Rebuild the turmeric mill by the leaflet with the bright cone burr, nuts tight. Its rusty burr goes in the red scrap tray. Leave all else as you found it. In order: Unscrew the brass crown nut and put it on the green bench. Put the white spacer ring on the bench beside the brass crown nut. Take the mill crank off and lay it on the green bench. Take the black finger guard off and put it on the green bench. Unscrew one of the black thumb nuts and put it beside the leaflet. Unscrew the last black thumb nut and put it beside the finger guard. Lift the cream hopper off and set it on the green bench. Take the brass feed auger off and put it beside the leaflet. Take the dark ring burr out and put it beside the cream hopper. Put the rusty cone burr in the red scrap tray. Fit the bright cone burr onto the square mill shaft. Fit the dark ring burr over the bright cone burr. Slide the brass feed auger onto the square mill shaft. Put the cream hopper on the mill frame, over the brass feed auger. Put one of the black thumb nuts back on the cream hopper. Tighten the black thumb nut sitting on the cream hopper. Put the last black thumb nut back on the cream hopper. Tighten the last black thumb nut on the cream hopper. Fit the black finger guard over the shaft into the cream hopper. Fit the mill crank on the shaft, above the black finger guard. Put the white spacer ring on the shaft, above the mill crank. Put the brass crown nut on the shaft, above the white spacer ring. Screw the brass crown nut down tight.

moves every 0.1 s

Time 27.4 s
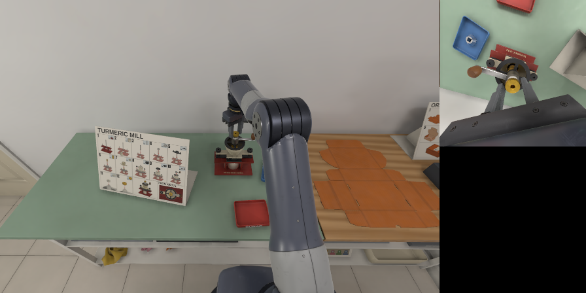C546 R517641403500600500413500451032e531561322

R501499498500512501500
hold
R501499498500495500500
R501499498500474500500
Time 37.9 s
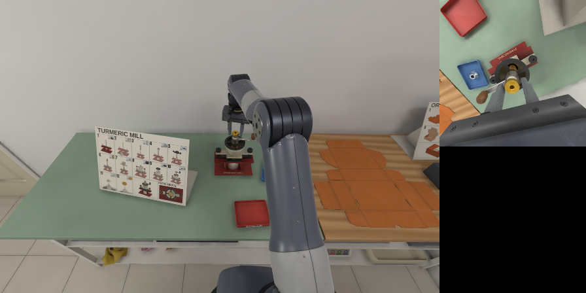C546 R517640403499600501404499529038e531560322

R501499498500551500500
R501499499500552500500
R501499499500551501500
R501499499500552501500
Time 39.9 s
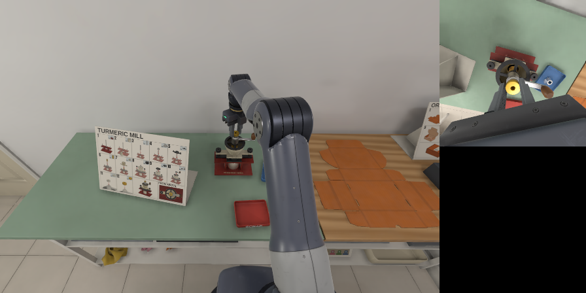C546 R517640403499600500579501561028e531560322

R501498499500449499500
R501498499500449500500
R501497499501450500500
R502497499501450499500
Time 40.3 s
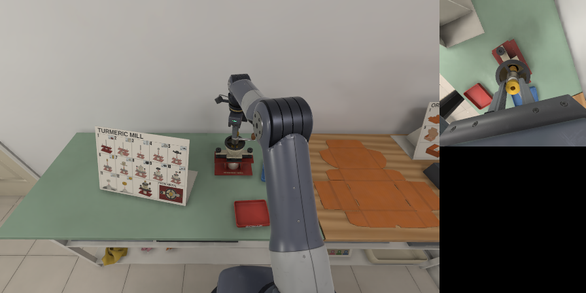C546 R517640402499600500514500599028e531560322

R502497499501448499500
R502497500501448500500
R502497500501448500500
R502496500501449500500
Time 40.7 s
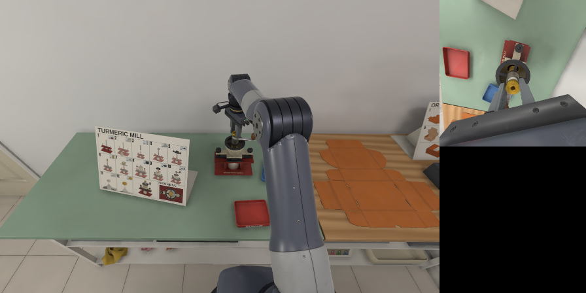C546 R517640402499600499440500580028e531560322

R501496500501449500500
R501496501501449500500
R501497500501448500500
R501499499501461500500
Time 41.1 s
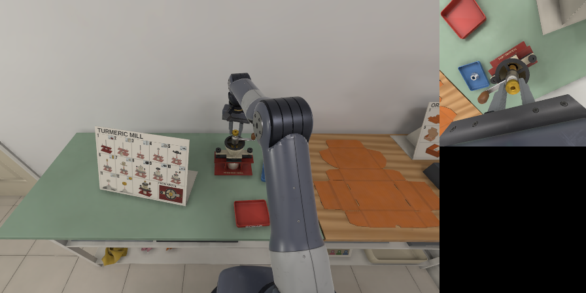C546 R517640403499600500401499516028e531560322

R501498499500481500500
R501498499500495500500
hold
R500499498
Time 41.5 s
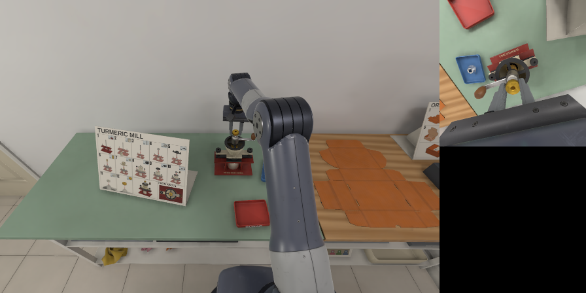C546 R517639403499600500400499507028e531560322

R501497498
R501492499
R507489497500503500500
R517489492500506500500
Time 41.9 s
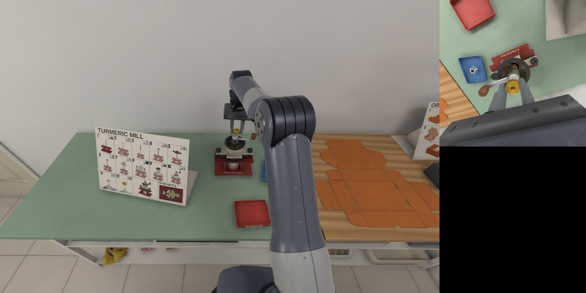C546 R519637402499600500400499510028e532559321

R531493486500513500500
R543500479500523500500
R549507475500529500500
R551511474500532500500
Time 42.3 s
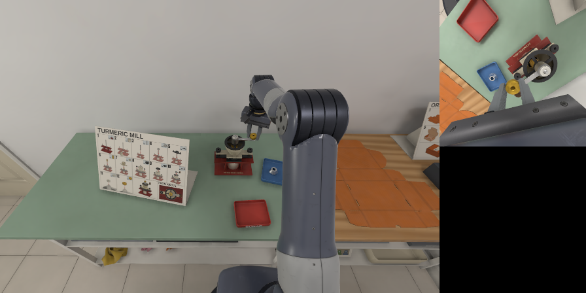C546 R538638393499600500411499545028e540552315

R550514474500532500500
R549518474499531499500
R549521474499531499500
R546524476500531500500
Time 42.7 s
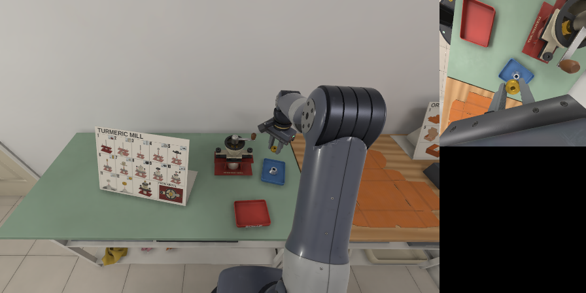C546 R559647383500600500442500581028e549548310

R545528476500532500500
R543532477500532499500
R539536480500531499500
R535541481500531499500
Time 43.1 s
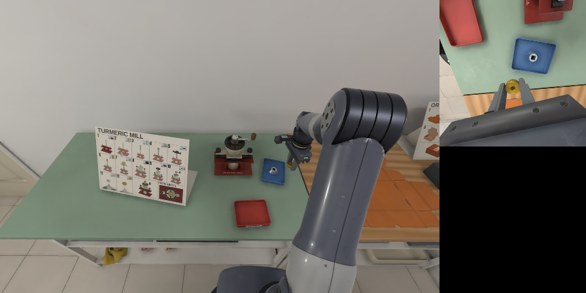C546 R577662374500600500487500599028e558550311

R530544484500531500500
R525549486500532500500
R517549490500527499500
R510547494501519499500
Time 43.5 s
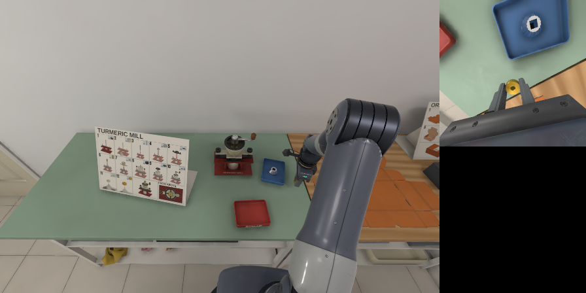C546 R587684369500600499530501595028e567559318

R505538497501511499500
R502528498
R500516499
R499507499
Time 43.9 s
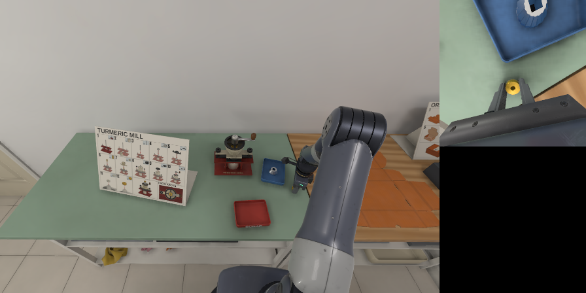C546 R588695368501600500536500593028e570567323

hold
R500501499
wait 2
R500501499500500501510
hold
